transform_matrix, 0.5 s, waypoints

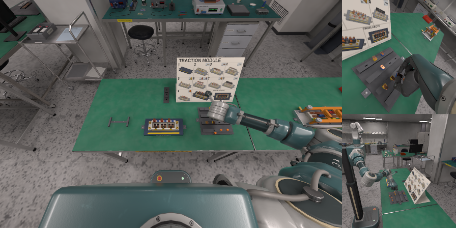R 437 -271 89, 11 9 -99, 36 -93 -5, 3, tips 17 33 107, 18 58 108, 7 44 67, -10 42 59, -21 40 54. Base. Head 0 60. Camera 119 -5 689, 50 0 -87, 0 -100 0
matrix: 0.928 0.355 0.111 0.437 0.346 -0.933 0.094 -0.271 0.137 -0.049 -0.989 0.089; gripper: 0.003; thumb: 0.017 0.033 0.107; index: 0.018 0.058 0.108; middle: 0.007 0.044 0.067; ring: -0.010 0.042 0.059; little: -0.021 0.040 0.054
base: 0.000 0.000 0.000
head: 0.002 1.050

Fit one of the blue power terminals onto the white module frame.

matrix: 0.587 0.809 0.040 0.438 0.798 -0.586 0.137 -0.197 0.134 -0.048 -0.990 0.094; gripper: 0.000; thumb: 0.018 0.036 0.105; index: 0.019 0.055 0.107; ring: -0.010 0.041 0.060
